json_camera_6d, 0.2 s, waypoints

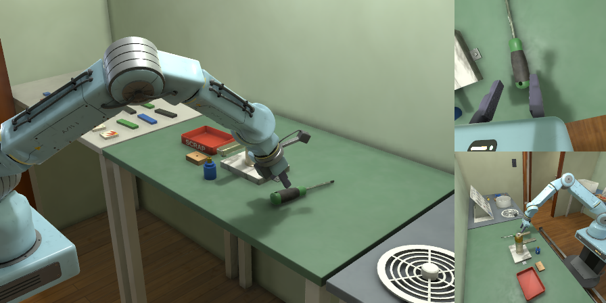R 139 74 1296, 43 68 59, 52 34 -78, 47. Base. Camera 680, -4 -91 -42
{"arm": {"position": [0.139, 0.074, 1.296], "rotation": [0.733, -0.647, 0.212, 0.524, 0.337, -0.782], "gripper": 0.047}, "base": [0.000, 0.000, 0.000]}

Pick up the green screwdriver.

{"arm": {"position": [0.136, 0.081, 1.298], "rotation": [0.735, -0.642, 0.217, 0.525, 0.337, -0.781], "gripper": 0.047}, "base": [0.000, 0.000, 0.000]}
